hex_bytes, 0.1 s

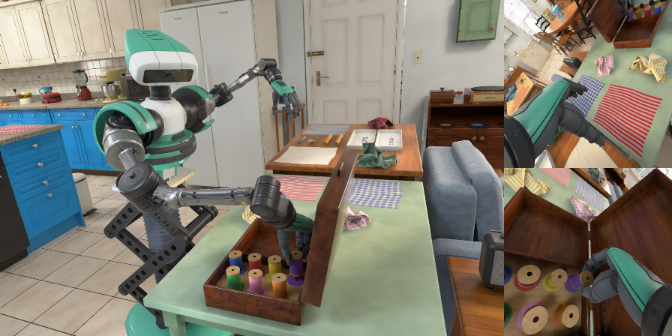R 64 466 716, 0 100 0, 68 0 73, 25, tips 16 25 124, 24 65 125, 6 65 125, -10 43 56, -22 42 51. L 106 260 1435, 0 100 0, -56 0 83, 96, tips 15 12 123, 21 -106 124, 4 -106 125, -13 -107 122, -28 -104 102. Base. Camera 564, -3 32 95, 100 9 0

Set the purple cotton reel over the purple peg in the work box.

7FE80081C800800800E52800800800800800800800800800800800800800800800800800800800800800000800800800800800800800800800800800800800800800800800800
